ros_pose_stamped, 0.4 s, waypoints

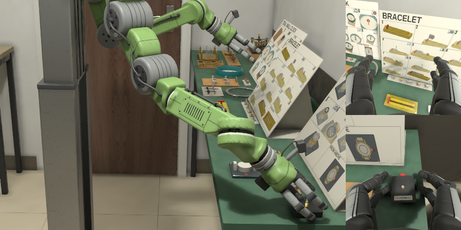R 554 -544 30, 74 5 -67, 7 -100 0, 64, tips 18 -40 147, 18 41 147, -18 41 147, -18 -41 147. L 505 201 229, 80 17 -58, 21 -98 0, 126, tips 18 74 147, 18 -74 147, -18 -74 147, -18 74 147. Base. Camera 217 -1552 587, 1 94 -33, 100 0 2
right_pose: {position: {x: 0.5538, y: -0.5436, z: 0.0301}, orientation: {x: -0.914, y: -0.029, z: -0.404, w: 0.015}}
right_gripper: {position: 0.0643}
right_thumb: {thumb_x: 0.0184, thumb_y: -0.0397, thumb_z: 0.1467}
right_index: {index_x: 0.0184, index_y: 0.0406, index_z: 0.1466}
right_middle: {middle_x: -0.0184, middle_y: 0.0406, middle_z: 0.1466}
right_ring: {ring_x: -0.0184, ring_y: -0.0406, ring_z: 0.1466}
left_pose: {position: {x: 0.5053, y: 0.2006, z: 0.2293}, orientation: {x: -0.882, y: -0.094, z: -0.458, w: 0.049}}
left_gripper: {position: 0.1261}
left_thumb: {thumb_x: 0.0184, thumb_y: 0.0740, thumb_z: 0.1466}
left_index: {index_x: 0.0184, index_y: -0.0741, index_z: 0.1465}
left_middle: {middle_x: -0.0184, middle_y: -0.0741, middle_z: 0.1465}
left_ring: {ring_x: -0.0184, ring_y: 0.0740, ring_z: 0.1466}
base: {forward: 0.0000, left: 0.0000, turn_left: 0.000}

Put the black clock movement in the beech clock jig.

right_pose: {position: {x: 0.5541, y: -0.5439, z: 0.0280}, orientation: {x: -0.914, y: -0.029, z: -0.404, w: 0.015}}
right_gripper: {position: 0.0514}
right_thumb: {thumb_x: 0.0184, thumb_y: -0.0326, thumb_z: 0.1467}
right_index: {index_x: 0.0184, index_y: 0.0321, index_z: 0.1465}
right_middle: {middle_x: -0.0184, middle_y: 0.0321, middle_z: 0.1465}
right_ring: {ring_x: -0.0184, ring_y: -0.0321, ring_z: 0.1465}
left_pose: {position: {x: 0.5055, y: 0.2007, z: 0.2292}, orientation: {x: -0.882, y: -0.094, z: -0.458, w: 0.049}}
left_ring: {ring_x: -0.0184, ring_y: 0.0741, ring_z: 0.1465}
